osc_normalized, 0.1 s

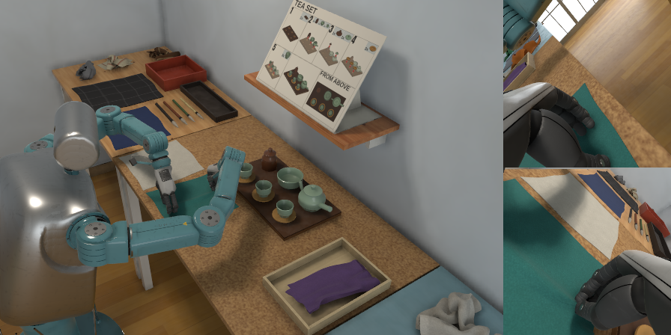R 655 -39 15, 0 0 -100, 10 99 0, 0, tips 16 47 122, 21 58 125, 4 55 122. L 468 -20 18, 0 1 -100, 11 99 1, 39, tips 15 -20 124, 21 -74 125, 4 -74 125. Base. Camera -41 -1207 1098, 48 65 -59, 81 -58 1

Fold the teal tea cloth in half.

[0.000, 0.000, 0.000, 0.000, 0.000, 0.000, 1.00, 0.000, 0.000, 0.000, 0.000, 0.000, 0.000, 0.000, 0.000, 0.000, 0.005, 0.001, -0.003, 0.000, 0.000, 0.000, 0.18, 0.000, 0.000, 0.000, 0.000, 0.000, 0.000, 0.000, 0.000, 0.000, 0.000, 0.000, 0.000]
